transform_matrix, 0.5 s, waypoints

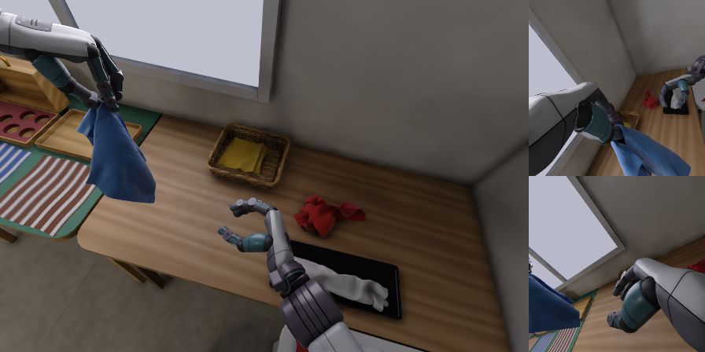R 655 -40 233, -5 93 -37, 100 6 0, 37, tips 21 29 153, 30 87 154, 6 87 154. L 669 239 436, 9 -22 -97, -77 60 -21, 0, tips 21 -47 154, 29 -64 155, 6 -61 154. Base. Camera 442 -191 777, 54 22 -81, 46 -89 7
right matrix: -0.025 0.998 -0.054 0.655 0.371 0.059 0.927 -0.040 0.928 0.003 -0.372 0.233; gripper: 0.037; thumb: 0.021 0.029 0.153; index: 0.030 0.087 0.154; middle: 0.006 0.087 0.154
left matrix: -0.627 -0.774 0.089 0.669 -0.770 0.598 -0.224 0.239 0.120 -0.209 -0.971 0.436; gripper: 0.000; thumb: 0.021 -0.047 0.154; index: 0.029 -0.064 0.155; middle: 0.006 -0.061 0.154
base: 0.000 0.000 0.000

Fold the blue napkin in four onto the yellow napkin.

right matrix: -0.022 0.998 -0.056 0.659 0.376 0.060 0.925 -0.038 0.926 -0.001 -0.376 0.230; gripper: 0.038
left matrix: -0.626 -0.775 0.084 0.675 -0.770 0.598 -0.221 0.240 0.121 -0.203 -0.972 0.432; thumb: 0.023 -0.065 0.148; index: 0.029 -0.051 0.150; middle: 0.006 -0.059 0.152
base: 0.002 0.001 -0.001
